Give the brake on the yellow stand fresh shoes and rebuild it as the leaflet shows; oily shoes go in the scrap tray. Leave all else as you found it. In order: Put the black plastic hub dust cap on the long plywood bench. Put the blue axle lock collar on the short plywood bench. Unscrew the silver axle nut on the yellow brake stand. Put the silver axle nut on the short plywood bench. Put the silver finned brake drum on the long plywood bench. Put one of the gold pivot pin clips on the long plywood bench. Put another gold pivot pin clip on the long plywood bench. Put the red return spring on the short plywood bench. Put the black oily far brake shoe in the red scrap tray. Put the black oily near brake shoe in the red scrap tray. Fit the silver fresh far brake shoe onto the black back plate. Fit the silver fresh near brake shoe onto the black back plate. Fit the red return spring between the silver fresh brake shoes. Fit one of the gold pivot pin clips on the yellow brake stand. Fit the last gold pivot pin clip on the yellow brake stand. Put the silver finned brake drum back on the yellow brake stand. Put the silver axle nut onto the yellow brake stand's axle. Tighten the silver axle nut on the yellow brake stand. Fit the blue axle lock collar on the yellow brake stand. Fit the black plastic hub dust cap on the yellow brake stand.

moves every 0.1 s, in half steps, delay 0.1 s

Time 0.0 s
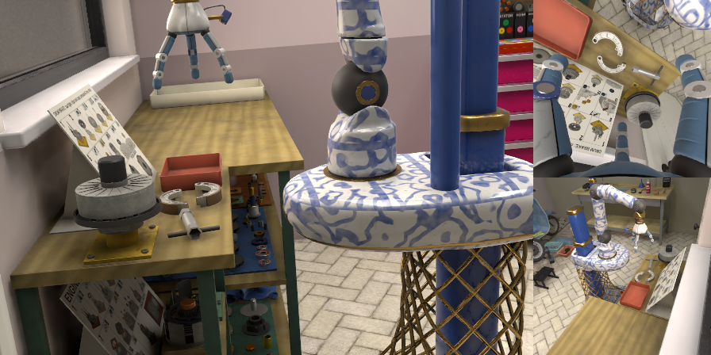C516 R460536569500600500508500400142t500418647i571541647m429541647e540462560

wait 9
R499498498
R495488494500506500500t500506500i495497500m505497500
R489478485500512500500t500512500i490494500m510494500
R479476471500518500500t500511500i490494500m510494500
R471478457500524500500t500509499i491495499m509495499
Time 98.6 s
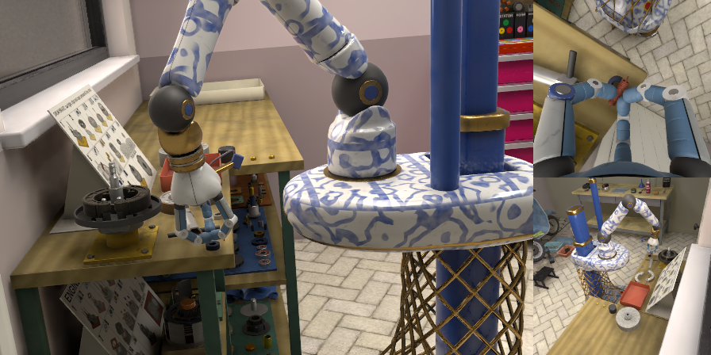C516 R469600505514597518509517402007t500484632i507506631m494506633e493481539

R498504501
R497508500
R497510500
R499510498
R500512500
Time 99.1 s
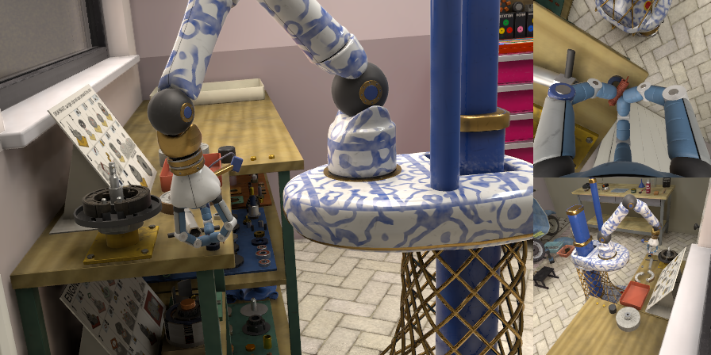C516 R468602505514597518509517402007t500484632i507506631m494506633e492482539

R500512500
R501510502
R500500500
R500498500
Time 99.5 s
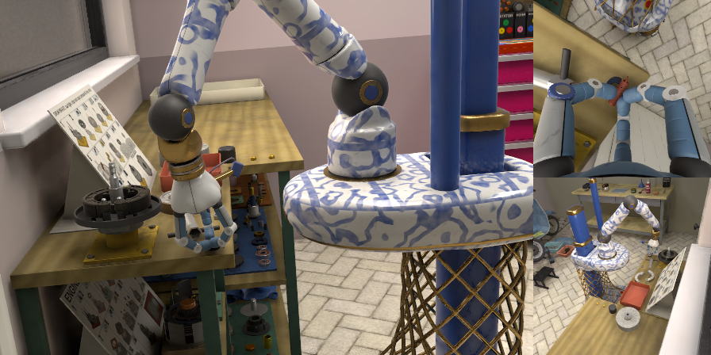C516 R468604505514597518509517402007t500484632i507507631m494506633e491482538

hold
hold
hold
hold
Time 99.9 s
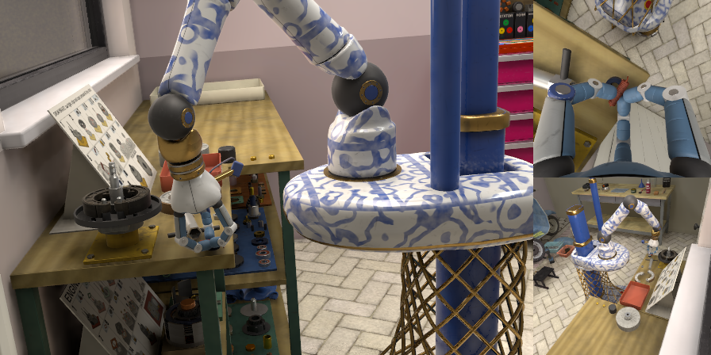C516 R468603505514597518509517402007t500484632i507507631m494506633e491482538

Ri497494497m507491491
Rt500506497i497495497m507493492
Rt500503499i499498499m503496497
R500498500t500499500i500501500m499500500
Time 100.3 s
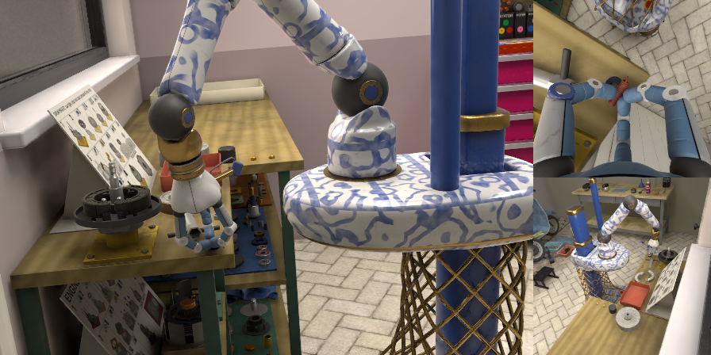C516 R468603505514597518509517402007t500484632i507507631m495506633e491482538

R500496500i501501500m499501500
Rt500498500i502501500m498501500
Rt500497500i502501500m498501500
Rt500494500i507503500m492504499
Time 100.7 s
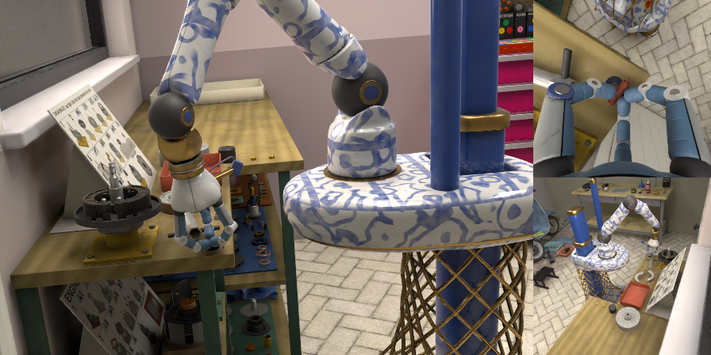C516 R468603505514597518509517402010t500482632i509508632m493507633e492482538

R501494502t500490501i512505500m486506499
R501486502t500493501i511504501
R500476500t500498500
R499470498
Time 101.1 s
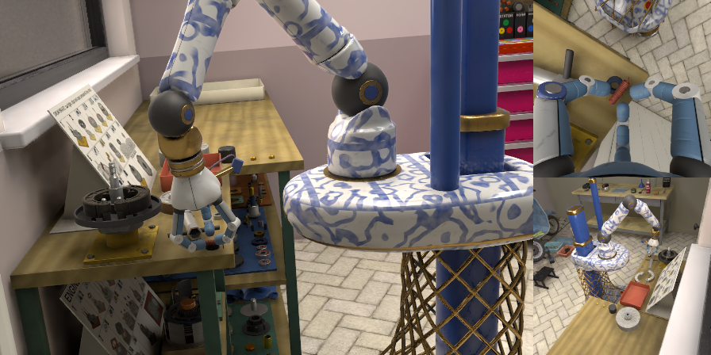C516 R468601505514597518509517402032t500473633i519512632m481512632e493481539

R500476500
Rm499500500
hold
hold
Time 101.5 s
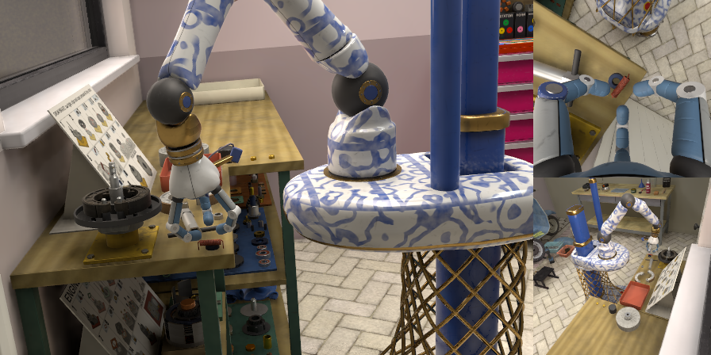C516 R468597505514597518509517402034t500475632i521512632m479513632e495479540

R496474501500502500500
R488444504500504503500
R465426510497510507500i501500500
R442418515496518508500
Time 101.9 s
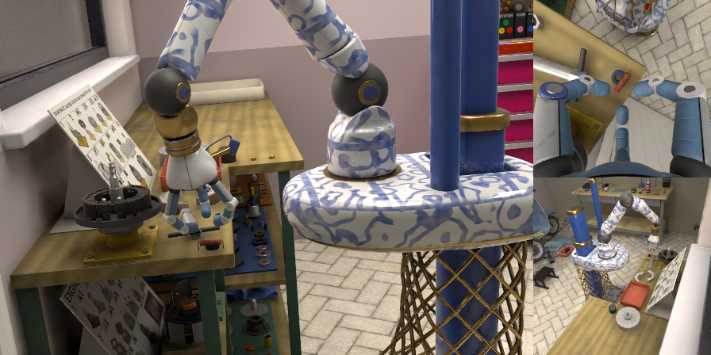C516 R466589506513598518506517402034t500475632i521512632m478513632e500475543

R422416519494522509500
R414420521494524509500
R406426524493526510500
R402434524491528511500
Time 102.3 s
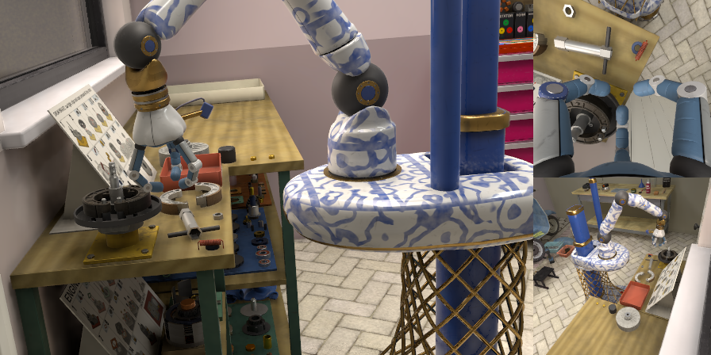C516 R449572510509599511489512401034t500475632i522512633m478513632e501474548

R394444527491528511500
R392462529493526510500
R402498524493524507500
R418532520493520507500
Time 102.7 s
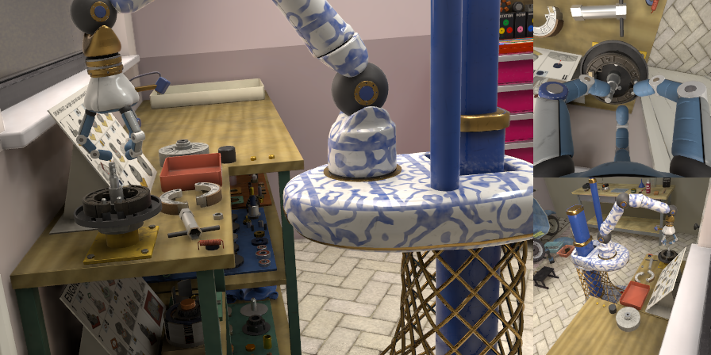C516 R427561515503600504469505405034t500475632i522512633m478513632e493479550

R448550513495514506500
R477552506496508505500
R496532501
hold
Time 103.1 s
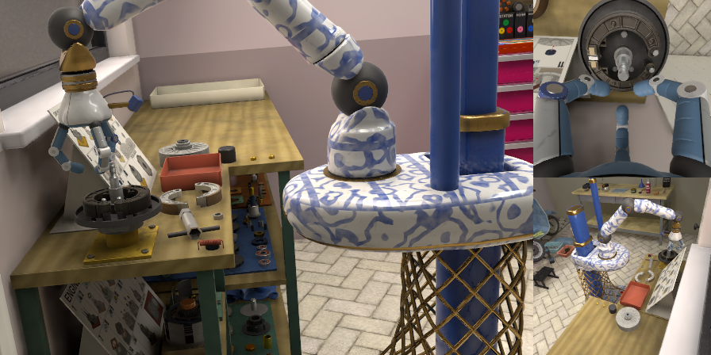C516 R417571517500600500460500408034t500475632i522512633m478513632e487483550

R500500500500502500500
hold
hold
Rt500500501
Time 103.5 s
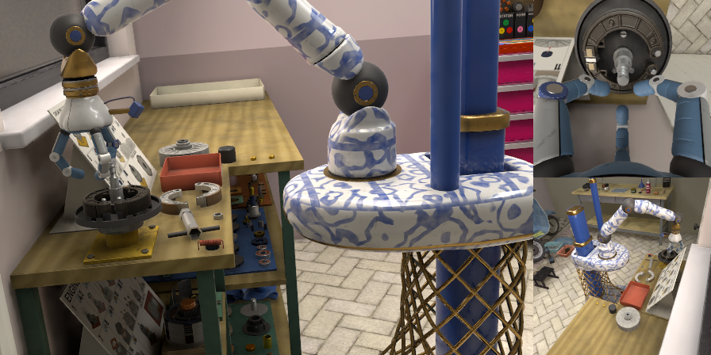C516 R417571517500600500459500409034t500475632i522512633m478513632e487484550

Rt500494506i506504506m494503506
Rt500479513i521512514m479512514
Rt500459515i534520515m467519515
Rt500457509i538522509m462522509
Rt500464501i527516502m473515502
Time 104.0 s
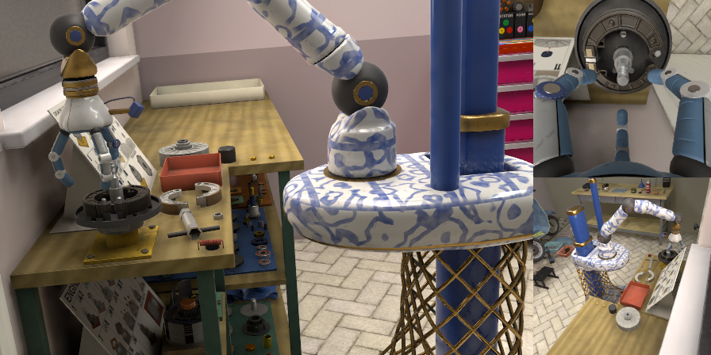C516 R417571517500600500460500409107t500437649i553530649m447531649e487483550

Ri518511498m482510498
Rm491505498
hold
Rt500505500i500500499m502499499
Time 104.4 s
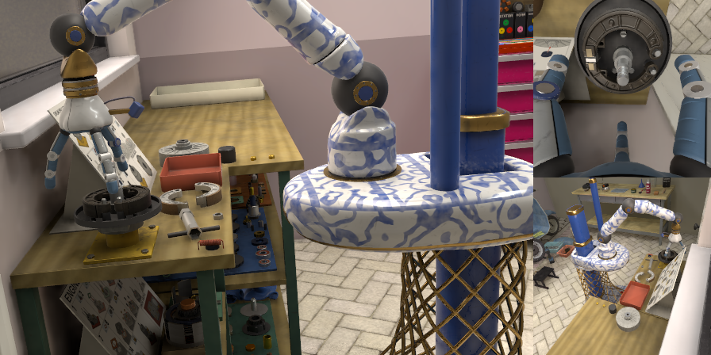C516 R417571517500600500460500409142t500418647i571541647m430541647e487483550

Rt500512503i490494503m511493503
Rt500531507i479488506m516491505
Rt500531505i479488505m517490503
Rt500531503i479488503m514492502
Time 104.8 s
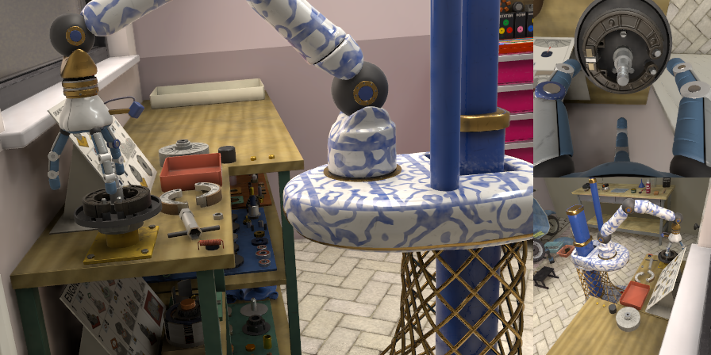C516 R417571517500600500460500409106t500445653i554532652m444532651e487483550

Rt500531499i479488501m509495500
Rt500531496i479488499m508495499
Rt500529493i480488498m507496498
Rt500519494i482489497m507496498
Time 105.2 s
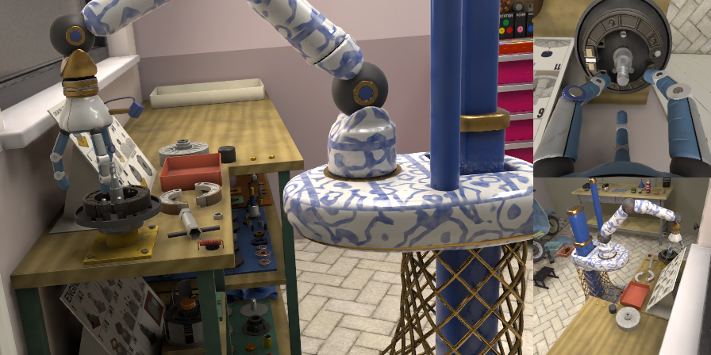C516 R417571517500600500460500409053t500483650i530518652m456525650e487483550

Ri484491497m507496498
Rt500503499i485491497m506496497
Ri487492496
hold
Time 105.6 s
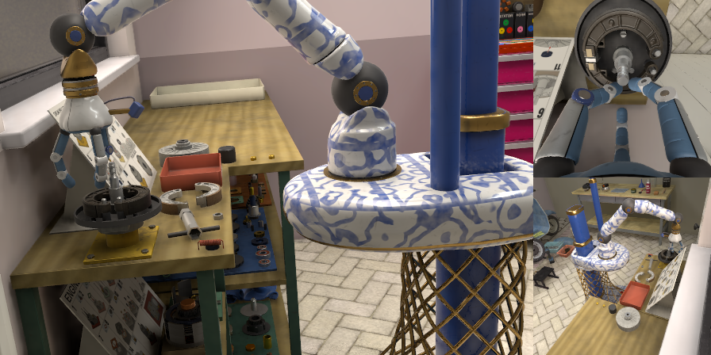C516 R417571517500600500460500409027t500492647i512507648m463521647e487483550

Ri495497498m501500500
R500504500
R500508500
R500516500
